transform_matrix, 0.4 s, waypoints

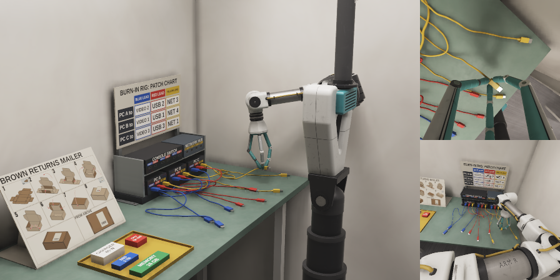R 458 -486 82, -16 2 -99, -99 -5 16, 9, tips 0 -8 200, 12 7 201, -9 5 200. Base. Camera -510 1583 781, 50 -83 -25, -86 -51 0
matrix: 0.049 -0.986 -0.159 0.458 -0.998 -0.053 0.023 -0.486 -0.031 0.157 -0.987 0.082; gripper: 0.009; thumb: 0.000 -0.008 0.200; index: 0.012 0.007 0.201; middle: -0.009 0.005 0.200
base: 0.000 0.000 0.000

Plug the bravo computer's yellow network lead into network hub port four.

matrix: -0.592 -0.800 -0.102 0.494 -0.806 0.583 0.105 -0.480 -0.024 0.144 -0.989 0.124; gripper: 0.007; thumb: 0.000 -0.005 0.200; index: -0.012 -0.003 0.191; middle: 0.011 0.004 0.194
base: 0.000 -0.001 0.000
